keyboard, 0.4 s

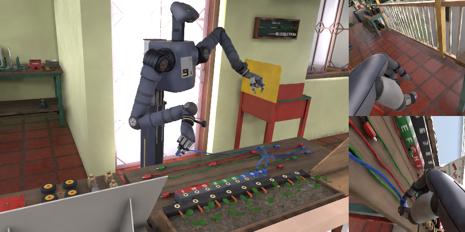R 52 560 1138, -48 84 -26, 38 -8 -92, 3, tips 14 31 124, 16 55 126, 7 44 63, -10 41 57, -21 41 52. L 560 398 1745, 22 92 -33, -97 18 -13, 15, tips 15 -26 124, 15 -68 125, 7 -44 74, -10 -40 66, -22 -39 60. Base. Camera 611, 1 32 95, 100 -4 0

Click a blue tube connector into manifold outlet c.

R> d62 r29 s26 i6 l15 x3 index -1 1 0 middle 0 0 3 ring 0 1 1 little 0 1 0
